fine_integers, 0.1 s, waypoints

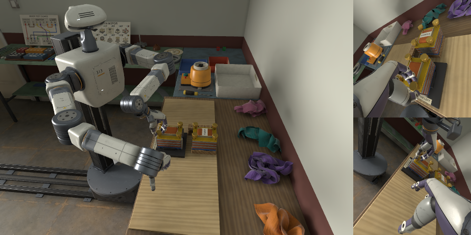R 628 -298 143, 0 1 -100, -41 91 1, 96, tips 15 -10 123, 24 103 125, 6 105 125, -10 40 66, -21 39 60. L 495 -83 135, 0 0 -100, -34 -94 0, 22, tips 15 -28 124, 24 -64 125, 7 -64 126, -10 -41 65, -22 -39 60. Base. Camera 963 -698 807, -41 68 -61, 86 50 -2
62769,-29786,14269,-6528,30725,82,9600,1471,-1041,12317,2369,10278,12532,634,10469,12533,-967,4032,6591,-2140,3877,5963,49517,-8280,13457,30925,-5419,-24,2186,1515,-2752,12425,2408,-6432,12495,654,-6443,12589,-976,-4064,6547,-2172,-3937,5956,0,0,0

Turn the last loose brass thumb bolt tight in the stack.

62760,-29808,14196,-6492,30745,86,9600,1482,-1043,12316,2373,10435,12530,617,10436,12531,-970,4039,6572,-2117,3870,5959,49531,-8300,13372,30369,-7975,-24,2124,1515,-2652,12425,2408,-6032,12495,647,-6500,12465,-976,-4063,6556,-2068,-3891,5953,-2,2,4
